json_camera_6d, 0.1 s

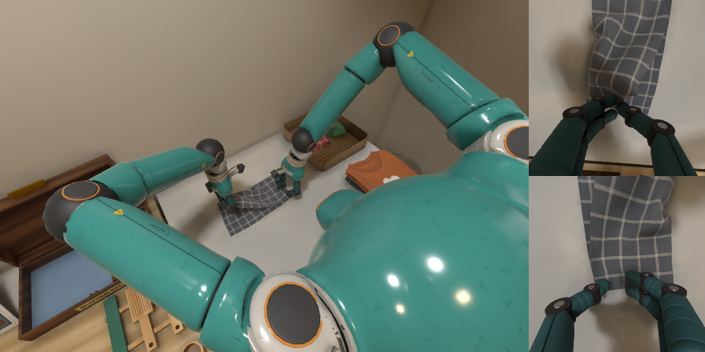R 74 45 877, -16 62 77, -54 -70 46, 21, tips 0 -18 144, 12 20 146, -12 19 146. L -116 86 799, 8 61 79, 58 61 -53, 0, tips 0 9 147, 12 -7 148, -12 -6 148. Base. Camera 1545, -8 -61 -79
{"right": {"position": [0.074, 0.045, 0.877], "rotation": [-0.828, 0.339, -0.447, -0.539, -0.704, 0.463], "gripper": 0.021, "thumb": [0.000, -0.018, 0.144], "index": [0.012, 0.020, 0.146], "middle": [-0.012, 0.019, 0.146]}, "left": {"position": [-0.116, 0.086, 0.799], "rotation": [0.811, -0.499, 0.307, 0.580, 0.614, -0.535], "gripper": 0.000, "thumb": [0.000, 0.009, 0.147], "index": [0.012, -0.007, 0.148], "middle": [-0.012, -0.006, 0.148]}, "base": [0.000, 0.000, 0.000]}

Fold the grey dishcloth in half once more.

{"right": {"position": [0.074, 0.046, 0.878], "rotation": [-0.827, 0.339, -0.449, -0.539, -0.704, 0.462], "gripper": 0.023, "thumb": [0.000, -0.021, 0.145], "index": [0.012, 0.019, 0.146], "middle": [-0.012, 0.020, 0.147]}, "left": {"position": [-0.115, 0.095, 0.796], "rotation": [0.819, -0.500, 0.283, 0.563, 0.602, -0.566], "gripper": 0.000, "thumb": [0.000, -0.011, 0.137], "index": [0.012, 0.007, 0.141], "middle": [-0.012, 0.010, 0.140]}, "base": [0.000, 0.000, 0.000]}
